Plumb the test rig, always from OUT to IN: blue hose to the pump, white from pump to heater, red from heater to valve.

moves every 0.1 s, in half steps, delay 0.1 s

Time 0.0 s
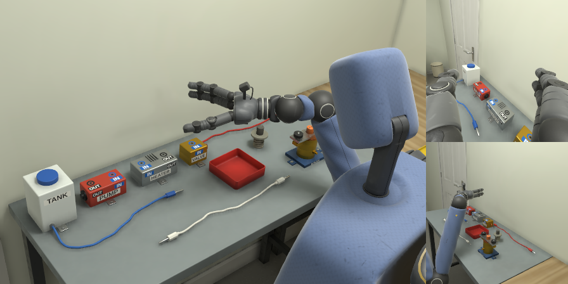C535 R499702579400508504503492600152t500408677i515590678m485590678e636787561

R499496496
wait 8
Rt500501500i500499500m500499500
R500494498t500509500i500491500m500491500
R500492498t500512500i500488500m500488500
Rt500511499i500489499m500489499
R501496496t500508499i500490499m500490499
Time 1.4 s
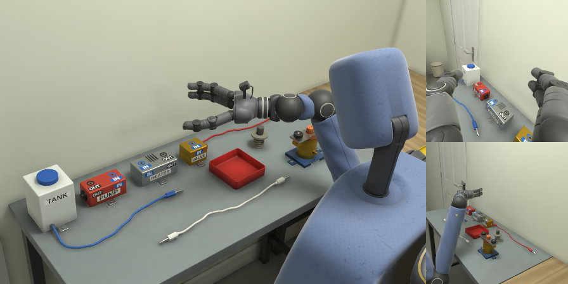C535 R499701579400508504503492600138t500419677i515579679m485579679e636787562

Rt500506500i500489500m500489500
Rt500506500i500488500m500488500
Rt500506500i500488500m500488500
Rt500507500i500488500m500488500
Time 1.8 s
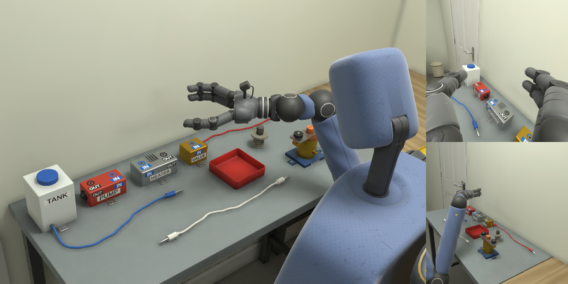C535 R499701579400508504503492600113t500428677i515564678m485564678e636787562

R499496494t500508500i500488500m500488500
R499494494t500509500i500488500m500488500
Rt500509500i500488497m500488497
Rt500509500i500488492m500488492
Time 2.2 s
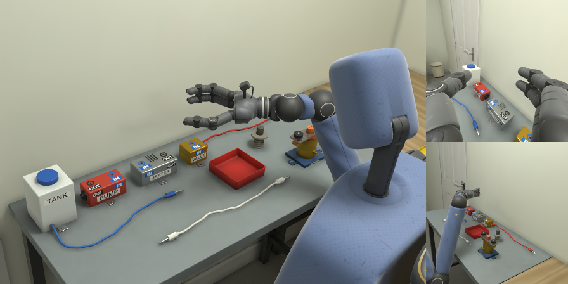C535 R499701579400508504503492600088t500438677i515549677m485549677e636786562

Rt500509500i500487486m500487486
Rt500510500i500488486m500488486
Rt500510497i500489490m500489490
Rt500512490i500490495m500490495
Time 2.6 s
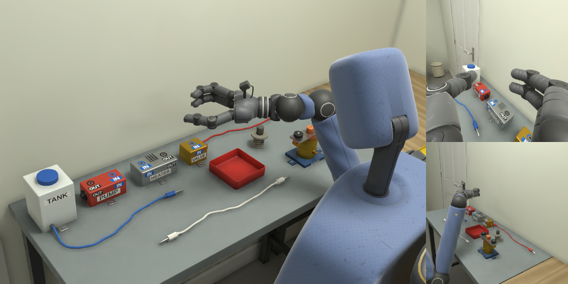C535 R499701579400508504503492600060t500450676i515533662m485533662e636786562

Rt500512485i500491498m500491498
Rt500512486i500495500m500495500 B499500500
Rt500510491i500496500m500496500 B490498500
Rt500508496i500498500m500498500 B476496500
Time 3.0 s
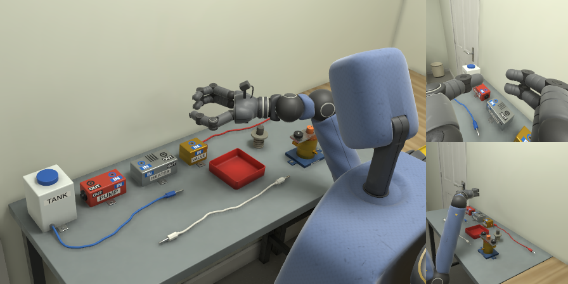C535 R499701579400508504503492600036t500466660i515525660m485525660e638786561

Rt500506499 B461493501
Rt500505500 B451491501
Rt500504500 B446490500
Rt500505499i500498499m500498499 B448491500
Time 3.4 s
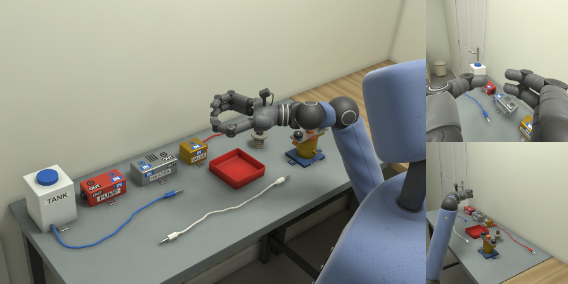C535 R517700566400508504503492600028t500473658i515523660m485523660e654786550

Rt500501500i500499500m500499500 B455492500
Rt500503499i500497499m500497499 B467495500
Rt500500501i500501501m500501501 B483497500
hold
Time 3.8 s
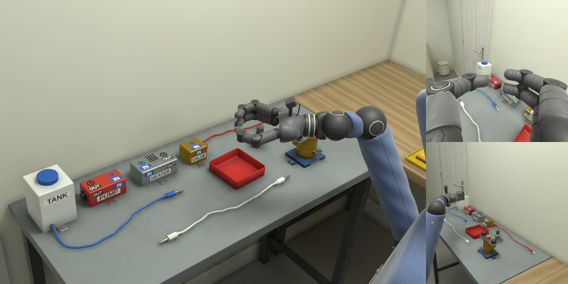C535 R528700558400508504503492600023t500476658i515522659m485522659e665787542

hold
Ri500501500m500501500
hold
hold
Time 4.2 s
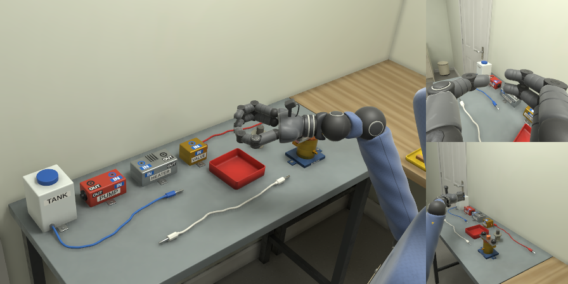C535 R527701558400508504503492600025t500475659i515523660m485523660e665786542

hold
hold
R489502498506498499500
R481506497512496498500
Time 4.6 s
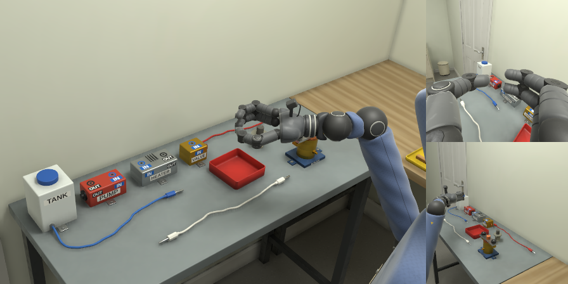C535 R527701558400508504503490599025t500475659i515523660m485523660e665786542

R473514499520494498500
R469520499526488499500
R471522499532484498500
R475520498532480498500
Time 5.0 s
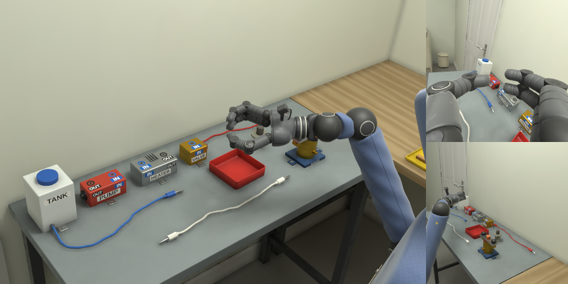C535 R521705558400509497494472596025t500475659i515523660m485523660e662787542

R479518498532478498500
R481516497532476496500
R483516497530476495500
R483516497530476495500
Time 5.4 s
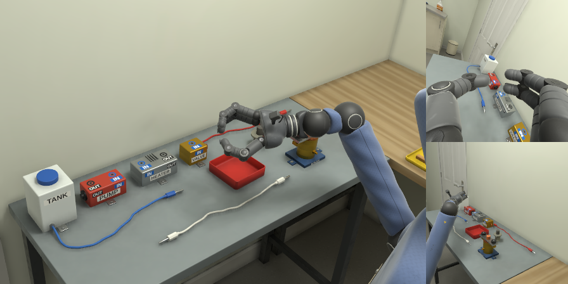C535 R517710558403514482478451584025t500475659i515523660m485523660e661783547

R485514497529474493500e522440555
R485512497527472491500e528426566
R487512498527472491500e522422565
R485514497527474491500e520416566
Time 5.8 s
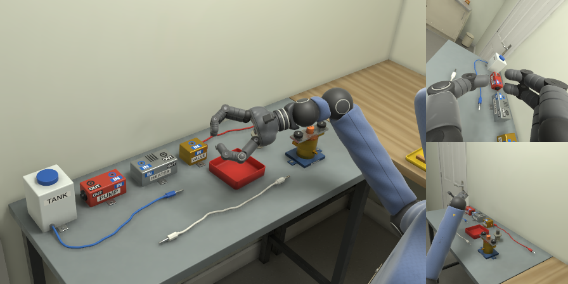C535 R514713558408522469462439569025t500475659i515523660m485523660e663773556

R484512499527474491500e516408566
R486510499527472491500e510402565
R485510497527472491500e498404559
R485510497527472491500e492402556
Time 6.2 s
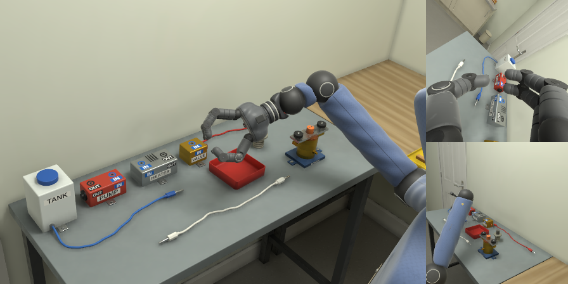C535 R510718557418537455444429543025t500475659i515523660m485523660e665749573

R486510499527472491500e474418547
R486510499527472491500
R483510497525472492500e449440533
R483508497525472493500e457426534
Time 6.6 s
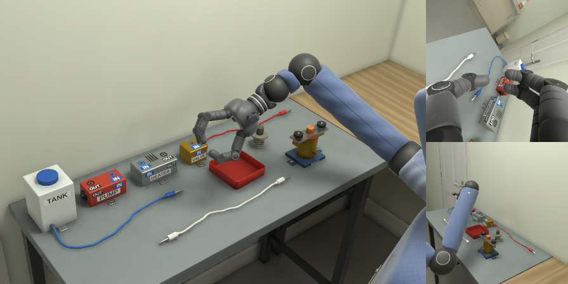C535 R508721557429549448435427520025t500475659i515523660m485523660e659737580

R483508497523472494500e463418533
R484508499523472494500e463412531
R484508499523472494500e462408529
R486508499523470494500e460404525
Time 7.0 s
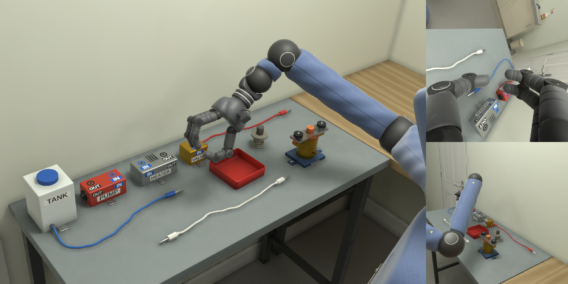C535 R504724558445562444431429489025t500475659i515523660m485523660e648715589

R484508499521470494500e455402522
R482508499521470494500e452402517
R483510497521468494500e445404512
R483510497521468494500e441400509
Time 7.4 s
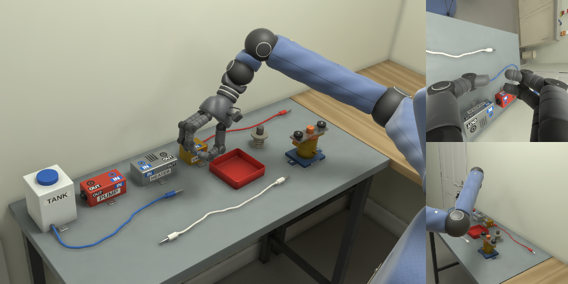C535 R501726558459571443433434466025t500475659i515523660m485523660e641700592

R482510499521468494500e440396503
R482508499521466494500e432392496
R482510499519466493500e425394489
R481510497519466493500e420396482
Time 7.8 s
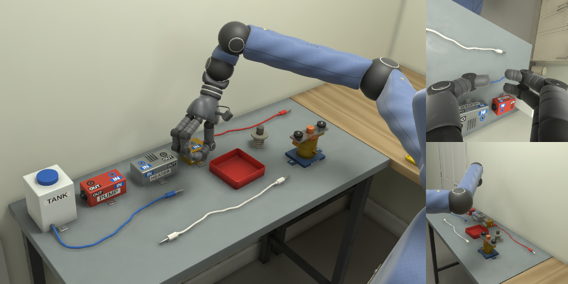C535 R498730559478581445444444439025t500475659i515523660m485523660e624672592

R481514497519466493500e420398476
R482512499519466493500e419396468
R482512501521466494500e416398460
R482512499521466494500e417402454
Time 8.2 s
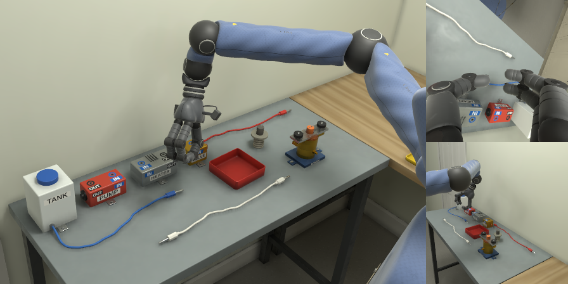C535 R494734559495588453460455420025t500475659i515523660m485523660e607650585

R484514499521466494500e416408448
R484514499521466494500e416408440
R484516499522468496500e422414437
R484516499522468498500e428426438
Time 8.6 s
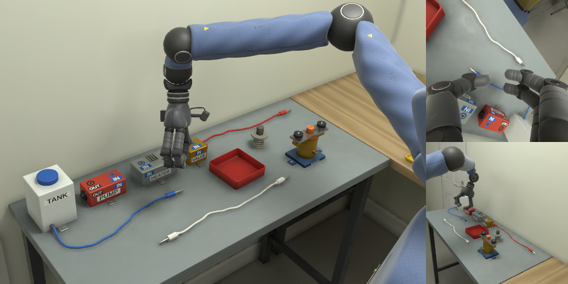C535 R491737560508593465478467408025t500475659i515523660m485523660e595635576

R484518501522468500500e436452448
R486520500522466500500
R486522500521466502500
R486524499519466505500
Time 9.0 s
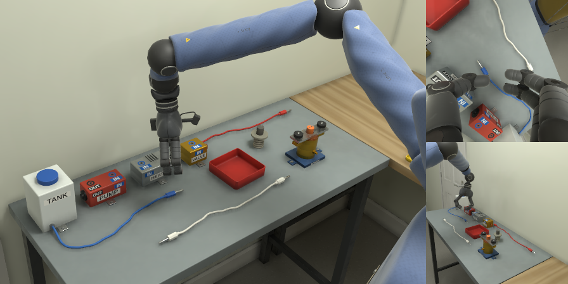C535 R488742562515598484505483402025t500475659i515523660m485523660e580621564

R486526500518466507500e478504490
R486528500518464507500e485510497
R488532502514464510500e490510500
R488536502512464510500
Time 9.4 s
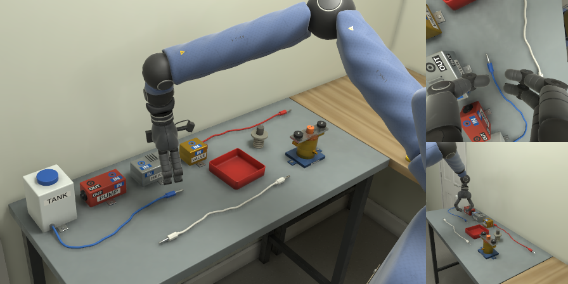C535 R485749563512599499531495405025t500475659i515523660m485523660e577621562

R490540502508466509500
R494544499505472505500e494532513
R496538499502478502500e495542517
R498528500500486500500e495540515
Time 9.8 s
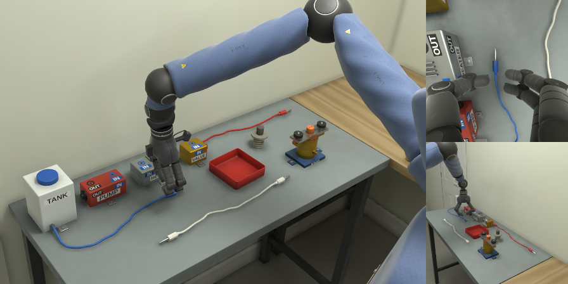C535 R483758564508600505551500414025t500475659i515523660m485523660e576626564

R500514500500494500500e496528511
R499504496
hold
hold
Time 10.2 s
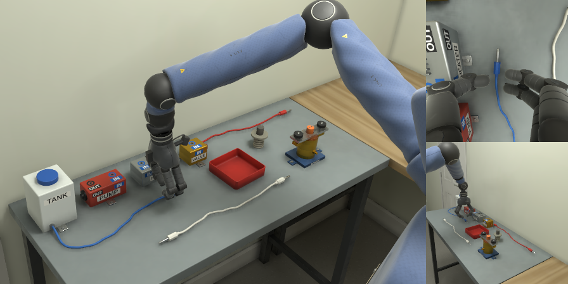C535 R483761564508600505554500416025t500475659i515523660m485523660e576629565

hold
R502500498
R504504499
R506508499
R506508499
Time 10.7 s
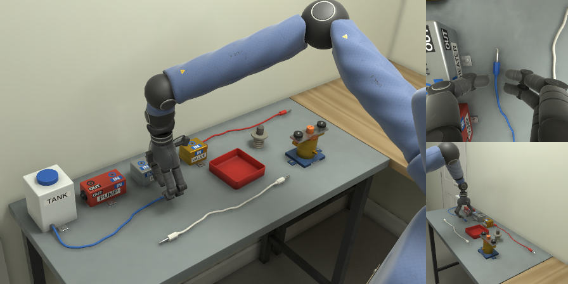C535 R483762564508600505554500416025t500475659i515523660m485523660e576630565

R504508497502500498500
R504508497
R502508498
R502506498
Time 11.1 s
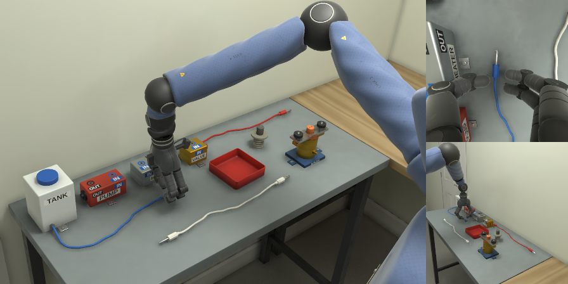C535 R484764564509599506554500416025t500475659i515523660m485523660e576631565

R502506498
R502508498
R502508498
R499506496
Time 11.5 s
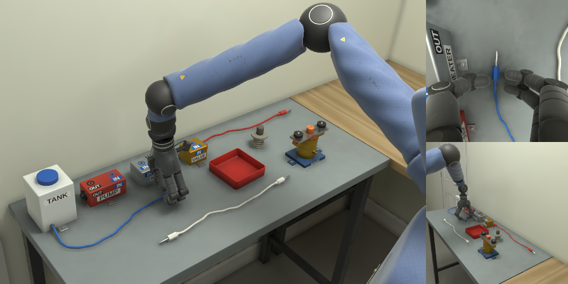C535 R485766564509599506554500416025t500475659i515523660m485523660e575632566

R499506496
R499506496
R499504496
R497502496
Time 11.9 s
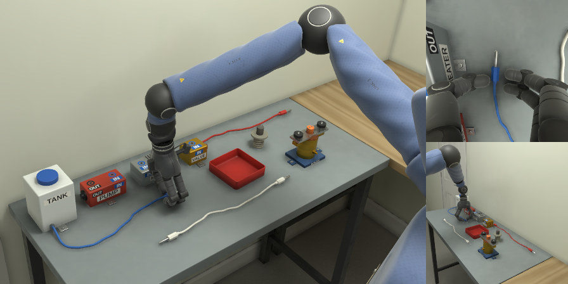C535 R484768564509599506554500416025t500475659i515523660m485523660e575633566

R497504496
R497504496
R502496498
hold
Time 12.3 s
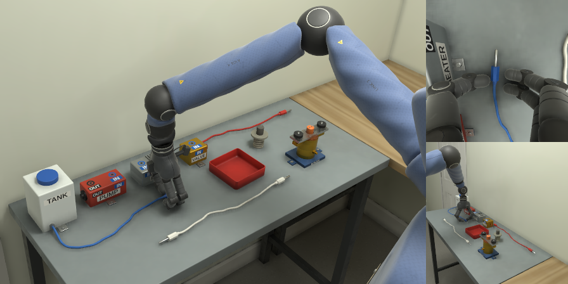C535 R484769564509599506554500416025t500476659i515523660m485523660e575634566

hold
R500496498
R500496498
hold
R500498500t500505500i500495500m500495500
R498498502
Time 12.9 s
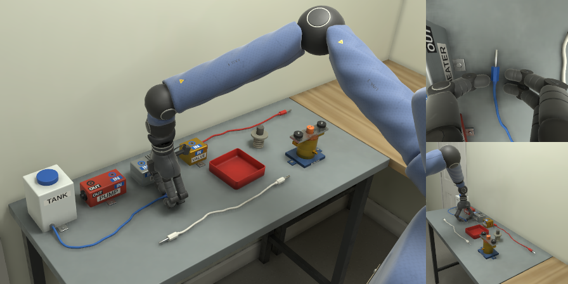C535 R484769564509599506554500416025t500476659i515523660m485523660e575634566

R497500505t500505500i500495500m500495500
Rt500503500i500495500m500495500
Rt500502500i500495500m500495500
Rt500503500i500495500m500495500
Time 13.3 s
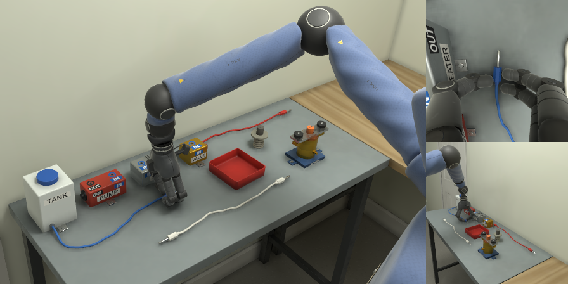C535 R484769565509599506554501416012t500482659i515517660m485517660e575634566

Rt500498500i500500499m500495500
Ri500501500m500495500
Rm500495500
Rm500495500
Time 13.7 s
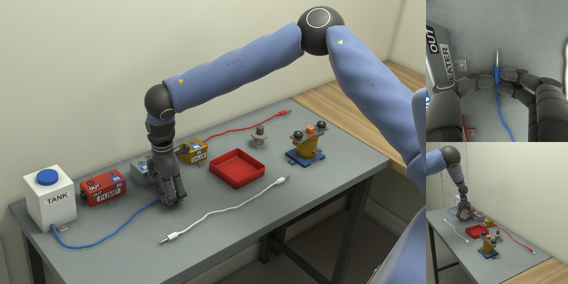C535 R484769565509599506554500416009t500482659i515516660m485511660e575634566

Rt500501500i500499500m500499500
Rt500505498i500496498m500497498
Rt500508496i500494497m500495496
Rt500509495i500492497m500493496
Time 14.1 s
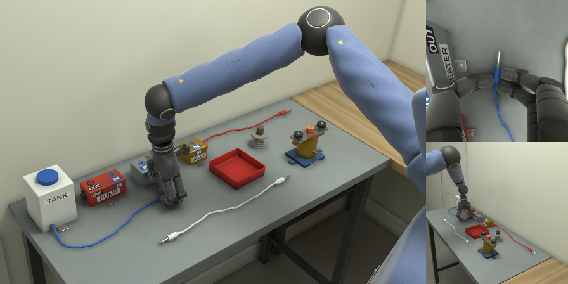C535 R484769565509599506554500416007t500483659i515516660m485510660e575634566

Ri500493497
hold
hold
R500492498501502504500
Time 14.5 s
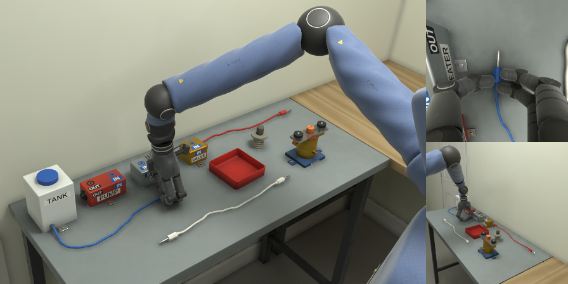C535 R484769565509599506554501416006t500484658i515515660m485510660e574634566

R500484498501506508500t500508496i500493497m500492496
R500472498501512516500
R499464496502518524500
R497458494505520528500
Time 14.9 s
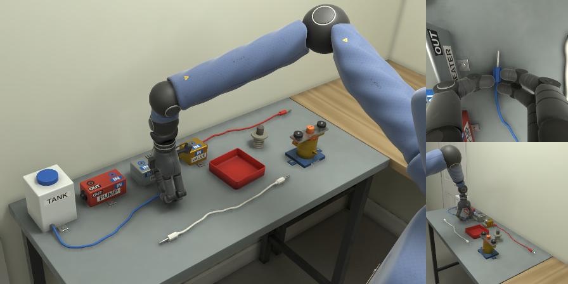C535 R483765565500600507548506412006t500484658i515515660m485510660e584633571

R490458492505522530500
R484460491506522532500
R480466489506522532500e548502520
R474468490507522529500
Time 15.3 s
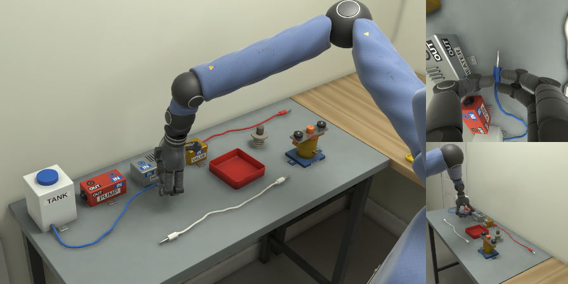C535 R480757564480597513530519407006t500484658i515515660m485510661e596631576

R468472489507522529500
R462474491506522532500
R460474495506522532500
R459474497506522532500
